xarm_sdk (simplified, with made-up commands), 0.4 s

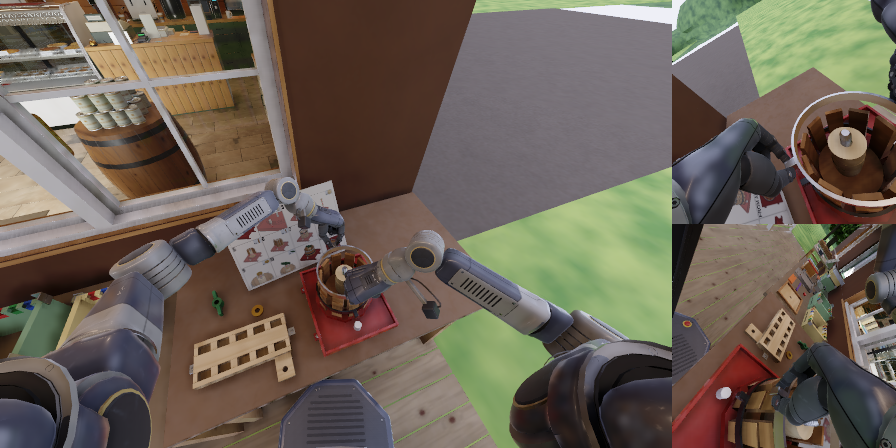R 341 -63 232, 19 8 -98, -32 95 1, 1, tips 15 32 124, 16 52 126, 6 45 63, -10 43 56, -22 41 51. L 523 -4 230, -20 -7 -98, -32 95 0, 0, tips 16 -37 124, 16 -58 125, 7 -45 62, -10 -43 56, -22 -42 51. Base. Camera 112 -2 801, 65 -2 -76, -2 -100 0
right.set_servo_cartesian([340.8, -63.0, 231.7, 179.4, 11.8, -161.3])
right.set_gripper_position(12)
right.move_thumb(14.7, 32.2, 124.1)
right.move_index(16.4, 52.5, 125.6)
right.move_middle(6.4, 44.7, 62.5)
right.move_ring(-9.9, 43.0, 55.6)
right.move_little(-21.8, 41.4, 51.2)
left.set_servo_cartesian([522.6, -4.0, 229.9, -179.9, -12.0, -161.5])
left.set_gripper_position(0)
left.move_thumb(16.0, -37.3, 123.9)
left.move_index(15.9, -57.6, 125.1)
left.move_middle(6.7, -45.1, 62.4)
left.move_ring(-10.0, -42.6, 56.2)
left.move_little(-21.8, -41.7, 51.0)
base.move(0.0, 0.0, 0.0)

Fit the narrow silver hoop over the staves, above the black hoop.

right.set_servo_cartesian([341.1, -63.4, 224.0, 179.5, 12.3, -160.8])
right.set_gripper_position(0)
right.move_thumb(19.3, 65.7, 109.0)
right.move_index(23.4, 19.4, 106.2)
right.move_middle(6.4, 44.7, 62.4)
right.move_ring(-10.2, 42.5, 55.9)
right.move_little(-21.4, 41.4, 51.3)
left.set_servo_cartesian([524.3, -3.6, 226.0, -179.6, -11.1, -161.1])
left.set_gripper_position(4)
left.move_thumb(20.6, -68.4, 108.9)
left.move_index(22.6, -26.8, 109.1)
left.move_ring(-10.4, -42.0, 56.7)
left.move_little(-21.3, -41.3, 51.1)
